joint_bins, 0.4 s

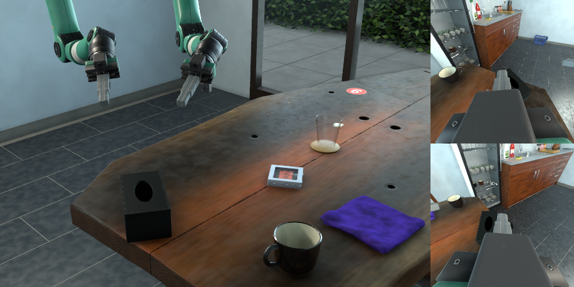R joints -24 12 102 149 53 -142, 520 -76 259, 92 -4 -38, -9 -99 -11, 0. L joints 4 22 85 -135 51 140, 573 106 261, 80 -49 -35, -50 -86 9, 0. Torso joints 342. Base. Camera 1690 -73 671, -88 21 -42, 23 97 0

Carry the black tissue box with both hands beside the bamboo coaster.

128 128 128 130 130 125 0 127 128 128 124 129 131 1 128 128 128 128
